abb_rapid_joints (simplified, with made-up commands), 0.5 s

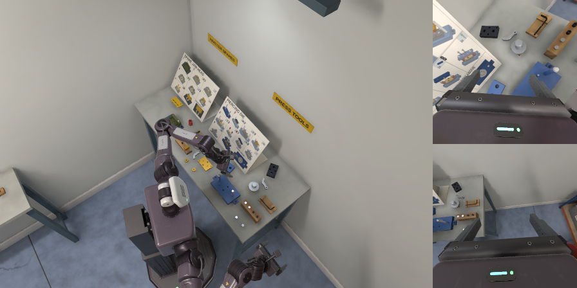R joints 41 109 -3 132 -66 20 -57, 437 -311 1208, 65 20 -73, 29 -96 0, 110. L joints 46 81 -36 136 -72 -18 -82, 456 249 1015, 56 -16 -81, -57 -79 -24, 110. Torso joints 719. Base. Camera 91 -479 2591, 17 49 -85, 95 -32 1
T_ROB_R: MoveAbsJ [41.2,109.5,-3.3,131.5,-65.6,20.3,-57.4], v10, fine, tool0;
T_ROB_R: g_MoveTo 110.0;
T_ROB_L: MoveAbsJ [46.0,80.6,-35.9,136.0,-72.0,-17.7,-81.9], v10, fine, tool0;
T_ROB_L: g_MoveTo 110.0;
Set_torso [719.4];
Set_base [0.0,0.0,0.0];

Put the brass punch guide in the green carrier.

T_ROB_R: MoveAbsJ [41.1,109.3,-3.3,131.5,-65.8,20.2,-57.5], v10, fine, tool0;
T_ROB_L: MoveAbsJ [57.7,103.2,-54.7,133.0,-68.8,-9.5,-79.5], v400, fine, tool0;
Set_base [-0.1,0.2,0.0];
